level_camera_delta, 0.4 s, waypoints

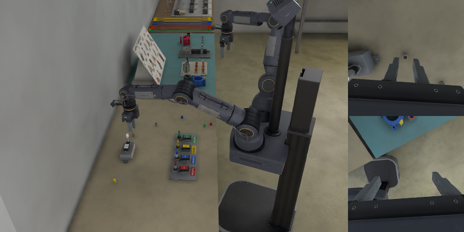R 290 931 2036, 0 100 0, 43 0 90, 110. L -257 1121 1528, 1 100 0, 31 0 95, 29. Base. Camera 1177, -2 57 82, 100 3 0

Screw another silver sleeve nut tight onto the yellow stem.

R500500500500500500500 L500520498501535501500 B500500500
